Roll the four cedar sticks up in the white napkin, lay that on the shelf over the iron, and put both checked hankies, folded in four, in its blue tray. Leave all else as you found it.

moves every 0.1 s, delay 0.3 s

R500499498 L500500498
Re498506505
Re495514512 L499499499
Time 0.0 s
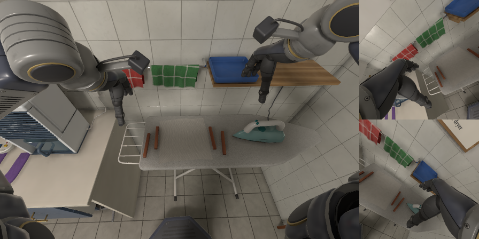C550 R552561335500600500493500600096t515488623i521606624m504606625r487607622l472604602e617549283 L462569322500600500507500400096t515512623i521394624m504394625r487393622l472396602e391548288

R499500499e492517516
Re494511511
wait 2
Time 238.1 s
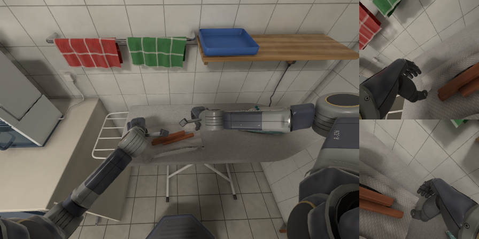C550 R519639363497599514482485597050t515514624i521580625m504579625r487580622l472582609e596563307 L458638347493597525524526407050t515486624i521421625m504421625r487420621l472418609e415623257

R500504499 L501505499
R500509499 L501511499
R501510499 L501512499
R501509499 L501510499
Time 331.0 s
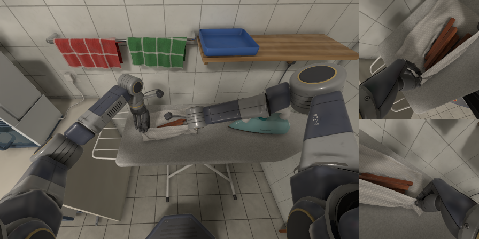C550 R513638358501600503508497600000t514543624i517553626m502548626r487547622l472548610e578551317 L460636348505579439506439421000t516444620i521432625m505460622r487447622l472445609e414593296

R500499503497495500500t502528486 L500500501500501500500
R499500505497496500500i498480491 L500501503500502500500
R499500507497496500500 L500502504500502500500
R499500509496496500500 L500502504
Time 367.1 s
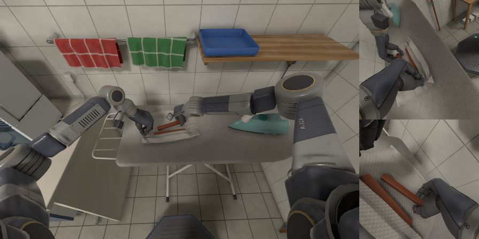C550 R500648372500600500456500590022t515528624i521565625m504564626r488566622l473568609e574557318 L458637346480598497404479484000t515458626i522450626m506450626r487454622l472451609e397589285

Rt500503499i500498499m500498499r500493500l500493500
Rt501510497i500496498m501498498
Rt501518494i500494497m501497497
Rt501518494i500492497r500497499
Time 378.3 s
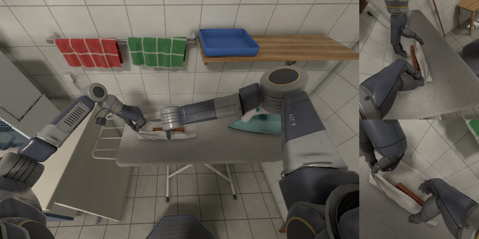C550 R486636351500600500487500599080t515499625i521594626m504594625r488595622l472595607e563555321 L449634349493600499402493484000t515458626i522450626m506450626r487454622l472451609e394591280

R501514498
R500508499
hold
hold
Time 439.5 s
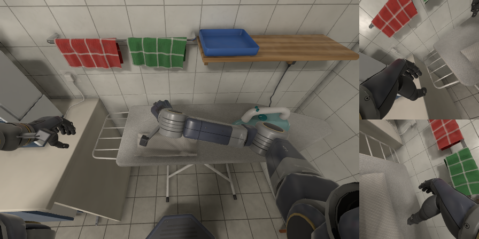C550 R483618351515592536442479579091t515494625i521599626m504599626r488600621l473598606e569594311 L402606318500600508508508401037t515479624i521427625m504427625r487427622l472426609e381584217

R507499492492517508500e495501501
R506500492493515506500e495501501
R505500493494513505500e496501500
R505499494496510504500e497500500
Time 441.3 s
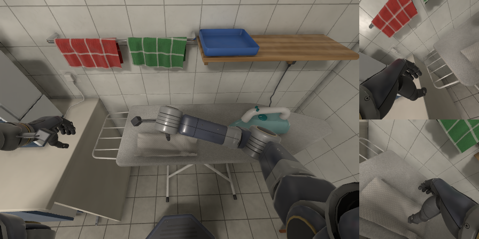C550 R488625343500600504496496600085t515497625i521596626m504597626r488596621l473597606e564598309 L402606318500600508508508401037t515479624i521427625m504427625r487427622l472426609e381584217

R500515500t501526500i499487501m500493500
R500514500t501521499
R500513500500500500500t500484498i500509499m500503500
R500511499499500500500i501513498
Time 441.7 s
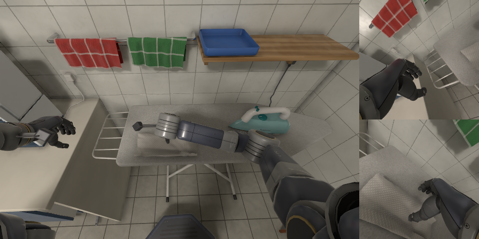C550 R487633344500600503497497600074t515505626i521592627m504595626r488596621l473597606e564601307 L402606318500600508508508401037t515479624i521427625m504427625r487427622l472426609e381584217

R500510499
R501510499
R501509499
R501508500
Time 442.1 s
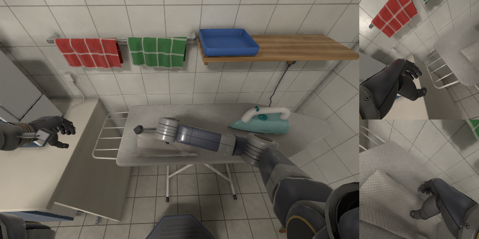C550 R486639344500600501497499600073t516506626i521593626m504594626r488596621l473597606e564603306 L402606318500600508508508401037t515479624i521427625m504427625r487427622l472426609e381584217

R501508499
R501508499
R501506499e500499500
R501505499
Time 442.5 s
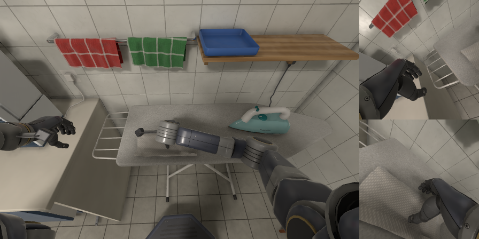C550 R486644344500600501497499600082t515498625i521596625m504595626r488596621l473597606e564605304 L402606318500600508508508401037t515479624i521427625m504427625r487427622l472426609e381584217

R501504500
hold
R501500499
hold
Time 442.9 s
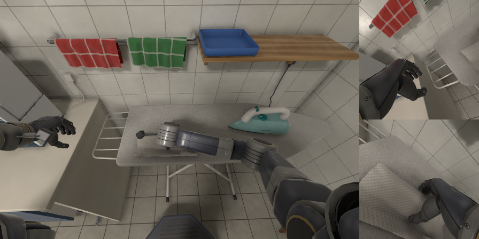C550 R486647344500600501497499600082t515498625i521596625m504595626r488596621l473597606e564605304 L402606318500600508508508401037t515479624i521427625m504427625r487427622l472426609e381584217

hold
Rt500504499i500494500m500496499r500495500l500499501
hold
Rt500504500i500494500m500495500r500495500l500497501
Rt499506500i500494500m500495500r500495500l500495502
Rt499507500i500494500m500495500r500495500l500494502
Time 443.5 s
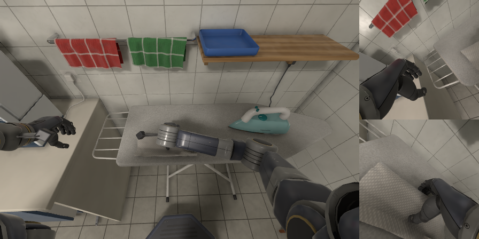C550 R486648344500600501497499600077t515501624i521592625m504593625r488593621l472597606e564606303 L402606318500600508508508401037t515479624i521427625m504427625r487427622l472426609e381584217

Ri500494500m500495500r500495500l499494501
Rt500505500i500494500m500495500r500495500l500497500
Rt500505500i500495500m500495500r500495500l499500499
Rt500505500i500495500m500495500r500495500l499503498
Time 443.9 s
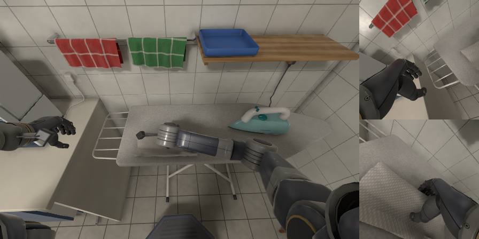C550 R486648344500600501497499600064t515507624i521585625m504587625r488587621l473588610e564606303 L402606318500600508508508401037t515479624i521427625m504427625r487427622l472426609e381584217

Rt500505500i500495500m500495500r500495500l499503498
Rt500504500i500495500m500495500r500495500l499503498
Rt500504500i500495500m500495500r500495500l499508498
Rt500504500i500495500m500495500r500495500
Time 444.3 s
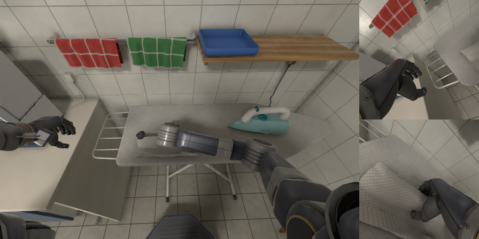C550 R486648344500600501497499600052t515513624i521580625m504581625r488581621l473583611e564606303 L402606318500600508508508401037t515479624i521427625m504427625r487427622l472426609e381584217

Ri500495500m500495500r500495500
Rt500501500i500495500m500495500r500495500
Rt500501500i500494500m500494500r500495500
Rt500501500i500494500m500494500r500494500
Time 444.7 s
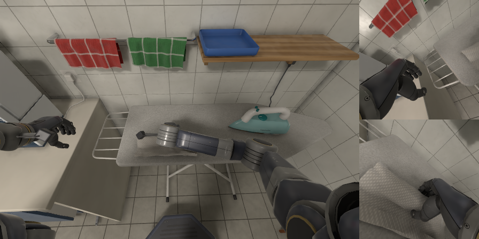C550 R486648344500600501497499600048t515513624i521576626m504577626r488577622l472589609e564606303 L402606318500600508508508401037t515479624i521427625m504427625r487427622l472426609e381584217

Rt500501500i500493499m500494499r500494500
Ri500493499m500493499r500494499
Rt500502500i500493499m500493499r500493499
Rt500502500i500494500
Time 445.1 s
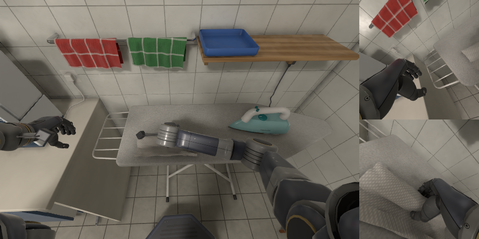C550 R486648344500600501497499600048t515510624i521572626m504573626r488573622l472590609e564606303 L402606318500600508508508401037t515479624i521427625m504427625r487427622l472426609e381584217

Rt499502500i500494500m500494499r500494500
Ri500494499m500494499r500494500
Rt499503500i500492499m500494499r500494500
Rm500494499r500493499
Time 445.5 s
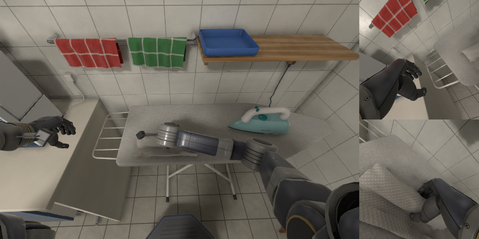C550 R486648344500600501497499600048t516505624i521568626m504568626r487567622l472590609e564606303 L402606318500600508508508401037t515479624i521427625m504427625r487427622l472426609e381584217

Rt500504500i500493499m500494499r500493499
Ri499498499m500494499r500492499
Rt499504500m500494499r501497499
Rm500493499
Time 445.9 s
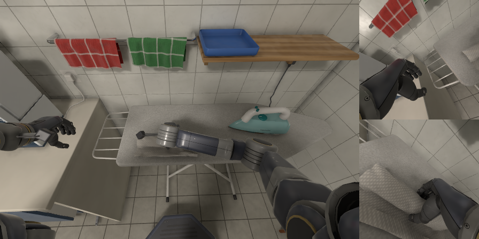C550 R486648344500600501497499600048t516502624i522565626m504565626r487563623l472590609e564606303 L402606318500600508508508401037t515479624i521427625m504427625r487427622l472426609e381584217

Rt499508500i500496499m501497498r501496498
Rt499514500i500493498m501496497
Rt499520500i500490498m501494497
hold
hold
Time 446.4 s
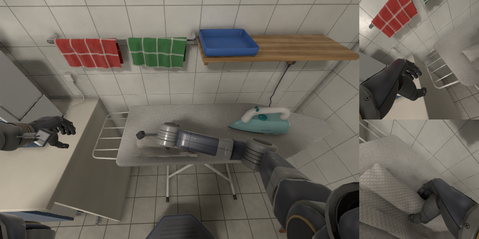C550 R486648344500600501497499600047t517502624i521564626m504564626r487562622l472590609e564605303 L402606318500600508508508401037t515479624i521427625m504427625r487427622l472426609e381584217

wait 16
R501498499
R501496499
R501494499500500500500
R501492499
R500491499
R500490499
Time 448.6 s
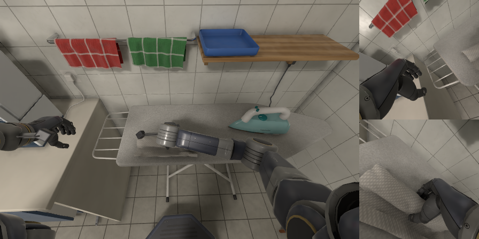C550 R486647344500600501497499600047t516502624i521564626m504563626r487562622l472590609e564605303 L402606318500600508508508401037t515479624i521427625m504427625r487427622l472426609e381584217

R501489500
R501489500
R501488499
R502487499
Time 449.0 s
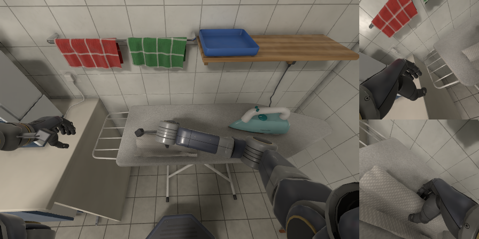C550 R486643344500600501497499600047t516502624i521564626m504563626r487562622l472590609e564604304 L402606318500600508508508401037t515479624i521427625m504427625r487427622l472426609e381584217

R502486499
R502484499e500492506
R502482499e500491507
R502481499e499492506
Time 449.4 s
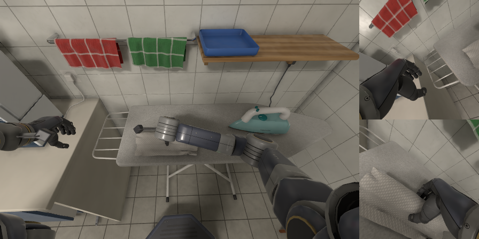C550 R486638344500600501497499600047t516502624i521564626m504563626r487562622l472590609e564603306 L402606318500600508508508401037t515479624i521427625m504427625r487427622l472426609e381584217

R502480499e498492506
R503479499e498491506
R503478499e498491506
R502479499e498491506
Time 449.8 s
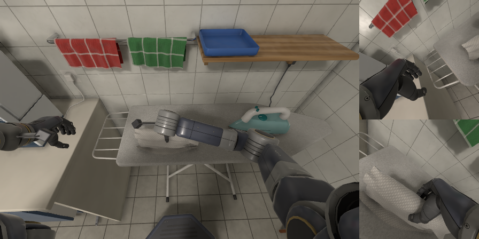C550 R486630344500600501497499600047t516502624i521564626m504563626r487562622l472590609e563600308 L402606318500600508508508401037t515479624i521427625m504427625r487427622l472426609e381584217

R502486499
hold
R501499499
hold
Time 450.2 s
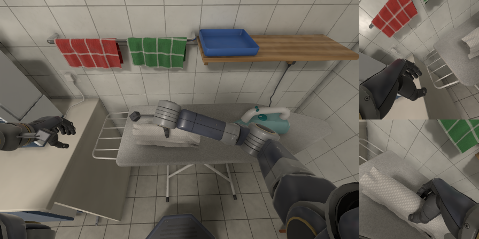C550 R487622344500600501497499600047t516502624i521564626m504563626r487562622l472590609e563596311 L402606318500600508508508401037t515479624i521427625m504427625r487427622l472426609e381584217

hold
hold
hold
hold
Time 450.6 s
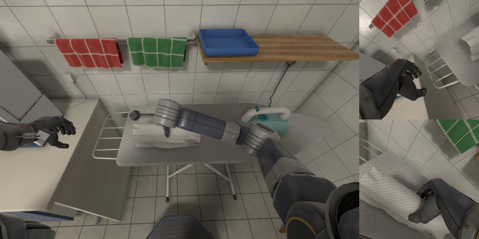C550 R487621344500600501497499600047t516502624i521564626m504563626r487562622l472590609e562595311 L402606318500600508508508401037t515479624i521427625m504427625r487427622l472426609e381584217

hold
hold
hold
hold
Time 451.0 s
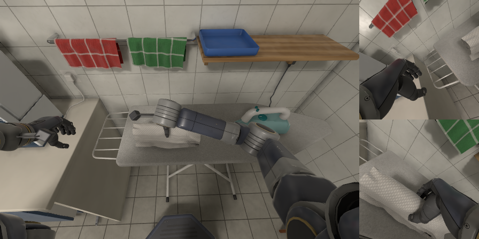C550 R487621344500600501497499600047t516502624i521564626m504563626r487562622l472590609e562595311 L402606318500600508508508401037t515479624i521427625m504427625r487427622l472426609e381584217

hold
hold
hold
hold
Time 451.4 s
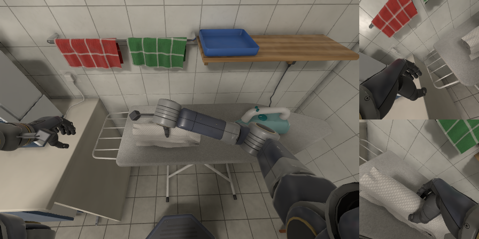C550 R487621344500600501497499600047t516502624i521564626m504563626r487562622l472590609e562595311 L402606318500600508508508401037t515479624i521427625m504427625r487427622l472426609e381584217

hold
hold
hold
R501497499 L501497499
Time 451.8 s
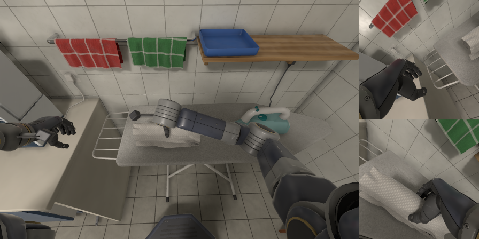C550 R487621344500600501497499600047t516502624i521564626m504563626r487562622l472590609e562595311 L402606318500600508508508401037t515479624i521427625m504427625r487427622l472426609e381584217

R501492499e500492501 L501492499e500494500
R501485499e500485500 L501486499e501487500
R501481499e500481500 L501481498e501482500
R501477498e500479501 L502477498e499479501
R501473499e499477502 L501472499e498476502
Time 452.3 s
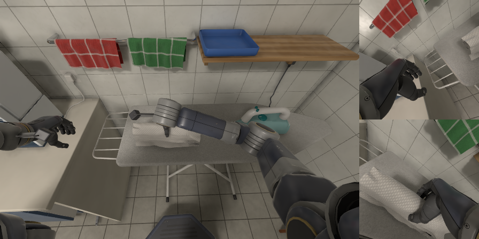C550 R487621344500600501497499600047t516502624i521564626m504563626r487562622l472590609e562595311 L402606318500600508508508401037t515479624i521427625m504427625r487427622l472426609e381584217

R501474499e499477501 L501473499e498476502
R502478499e500479500 L501478499e500479501
R502478499e500479500 L502479499e500479501
R501477499e500478501 L501478499e500478501
